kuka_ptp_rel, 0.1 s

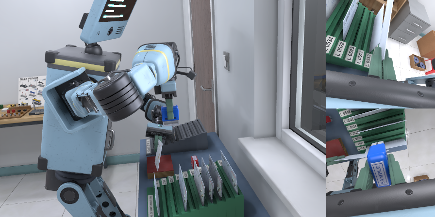R joints 125 65 -87 131 111 -100 -111, 322 -270 370, 0 2 -100, -1 -100 -2, 26. L joints 58 32 -77 122 -104 38 -12, 269 -81 168, -15 -88 -45, -96 4 26, 0. Torso joints 489. Base. Camera 260 -1280 681, 4 96 -27, 99 -6 -8

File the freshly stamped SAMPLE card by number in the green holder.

R: GRIP(0.2)
L: PTP_REL {A1 1.62, A2 -4.15, A3 -0.75, A4 -2.43, A5 -4.92, A6 3.10, A7 2.76}
